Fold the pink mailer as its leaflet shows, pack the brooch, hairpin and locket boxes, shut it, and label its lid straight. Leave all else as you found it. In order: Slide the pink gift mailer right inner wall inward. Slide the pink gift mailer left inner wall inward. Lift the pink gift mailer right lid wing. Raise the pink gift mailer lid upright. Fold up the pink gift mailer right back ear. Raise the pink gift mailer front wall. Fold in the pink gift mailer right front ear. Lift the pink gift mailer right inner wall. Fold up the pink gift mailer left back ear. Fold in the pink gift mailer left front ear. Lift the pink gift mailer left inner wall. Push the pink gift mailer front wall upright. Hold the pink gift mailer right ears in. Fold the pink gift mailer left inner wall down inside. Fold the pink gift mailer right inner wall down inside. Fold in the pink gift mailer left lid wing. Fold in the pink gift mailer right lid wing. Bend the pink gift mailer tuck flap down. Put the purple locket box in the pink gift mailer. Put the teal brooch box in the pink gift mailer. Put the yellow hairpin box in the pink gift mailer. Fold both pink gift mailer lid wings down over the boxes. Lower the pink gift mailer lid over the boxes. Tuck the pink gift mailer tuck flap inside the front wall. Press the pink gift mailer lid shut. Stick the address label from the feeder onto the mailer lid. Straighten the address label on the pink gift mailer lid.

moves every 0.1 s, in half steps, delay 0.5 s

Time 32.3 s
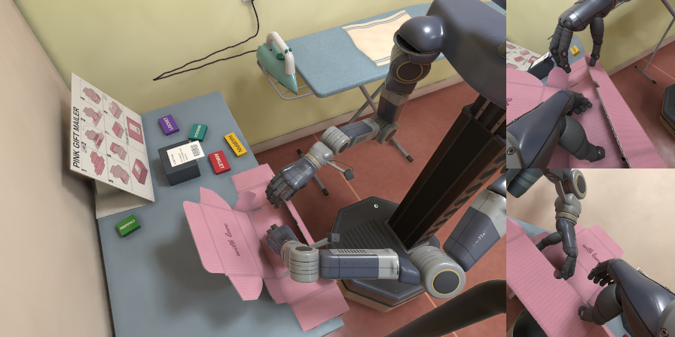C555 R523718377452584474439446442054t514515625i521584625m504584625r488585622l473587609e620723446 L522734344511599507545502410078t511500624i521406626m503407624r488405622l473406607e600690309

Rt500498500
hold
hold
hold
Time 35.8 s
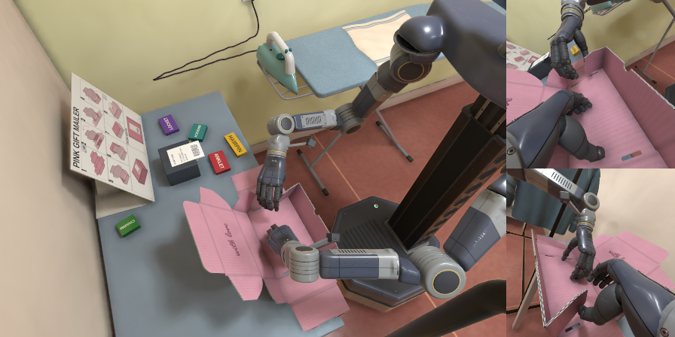C555 R517724375504589455473458414048t514516624i521578625m504579625r488579622l473581609e583717455 L522734344511599507545502410078t511500624i521406626m503407624r488405622l473406607e601690309

R477474593t500498500
R486478590502502501500e496490532
R500496565502512507500
R513518540502526513500
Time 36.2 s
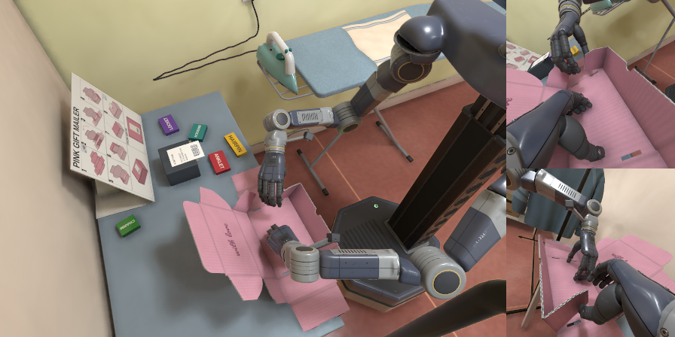C555 R515721382507589455476458412047t515517624i521578625m504579625r488579622l473581609e581716456 L522734344511599507545502410078t511499624i521406626m503406624r488405622l473406607e601690309

R517528526503532518500
R517526524505532518500
R517526524505532516500
R517528526503532518500
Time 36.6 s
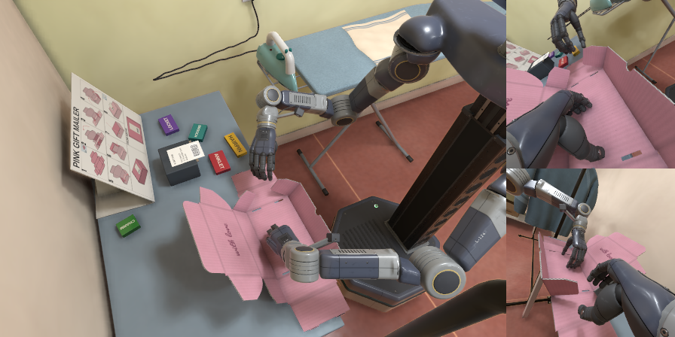C555 R511717403503589455473458414048t515516624i521578625m504579625r488579622l473581609e581714463 L522734344511599507545502410078t511500624i521406626m503407624r488405622l473406607e601690309

R519528527503532518500
R517526524503528516500
R510514516503516509500
R503504505501506503500
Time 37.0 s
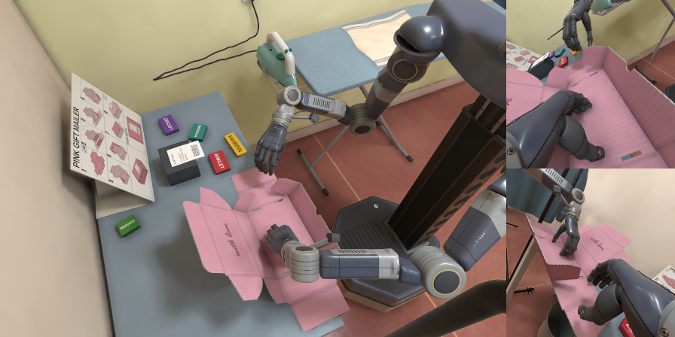C555 R513722409483590459460456420048t515516624i521578625m504579625r488579622l473581609e596720457 L522734344511599507545502410078t511499624i521406626m503407624r488405622l473406607e601690309

hold
hold
hold
hold
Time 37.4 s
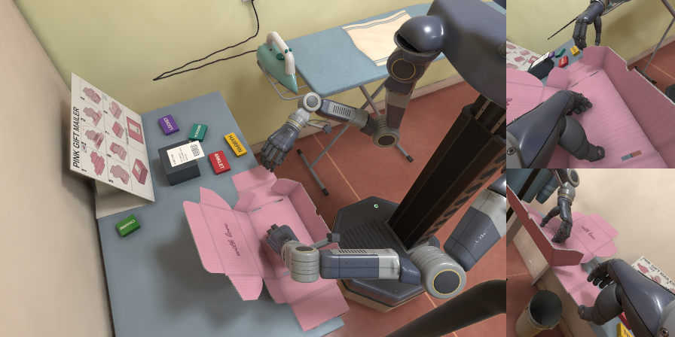C555 R516727415463587467448451430048t515516624i521578625m504579625r488579622l473581609e617723443 L522734344511599507545502410078t511499624i521406626m503406624r488405622l473406607e600690309

R501500498
R499500496
hold
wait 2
R496542501
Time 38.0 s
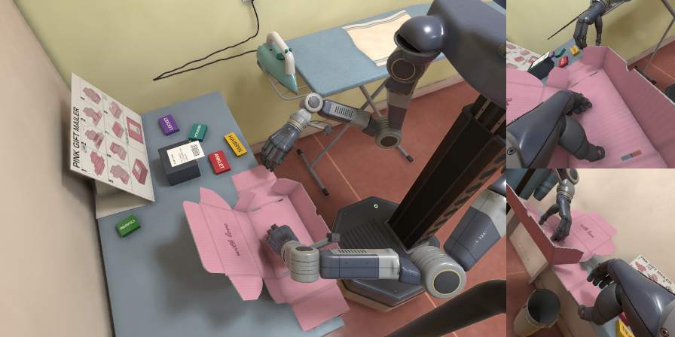C555 R516728415463587467448451430048t515516624i521578625m504579625r488579622l473581609e617723443 L522734344511599507545502410078t511499624i521406626m503406624r488405622l473406607e600690309

R488578498
R464556487
R446510479
R462464482502498501500
R489434488502496501500
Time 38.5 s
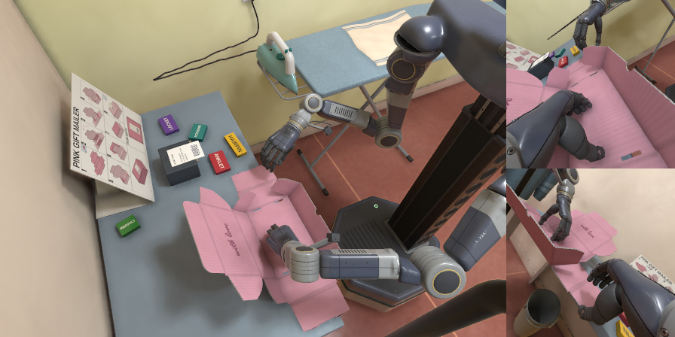C555 R516728415463587467448451430048t515516624i521578625m504579625r488579622l473581609e617723443 L522734344511599507545502410078t511499624i521406626m503406624r488405622l473406607e600690309

R505422483504494501500
R512422476506492500500
R514424469506490500500t499503500
R516430461504490501500e456492528
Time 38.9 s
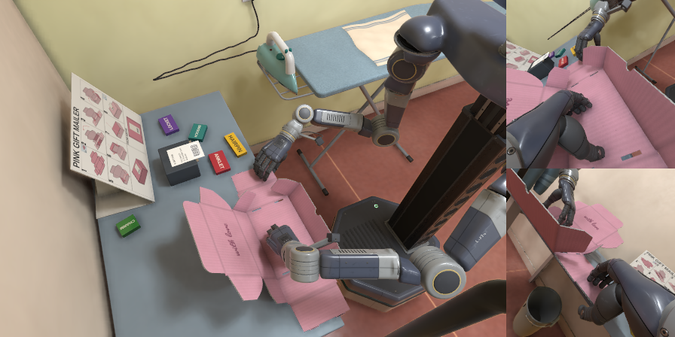C555 R508738412463587467448451430048t515515624i521578625m504579625r488579622l473581609e613723447 L522734344511599507545502410078t511499624i521406626m503406624r488405622l473406607e600690309

R520438450504490499500t499503500e456490526
R524448443505490497500t499503500
R527458433505490497500t499503500
R529466429504490499500
